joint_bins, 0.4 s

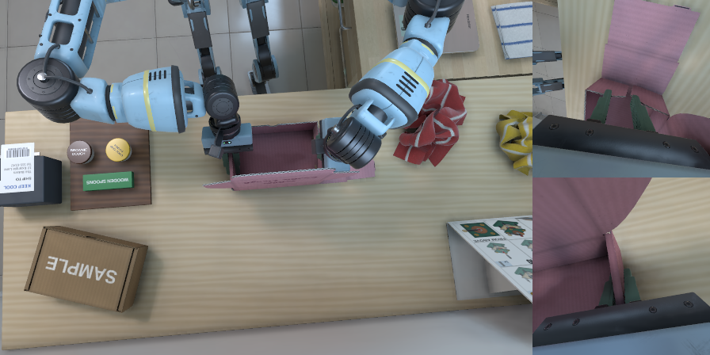R joints 129 24 -101 111 -121 83 -82, 557 -74 25, 59 -6 -81, -12 -99 -1, 11. L joints 136 25 -102 75 -64 94 -49, 557 145 74, -20 -5 -98, 97 -13 -19, 34. Torso joints 364. Base. Camera 695 -34 860, -12 4 -99, 21 98 2

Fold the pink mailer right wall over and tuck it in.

134 129 133 130 135 132 125 25 128 129 128 129 128 128 129 80 128 128 128 128
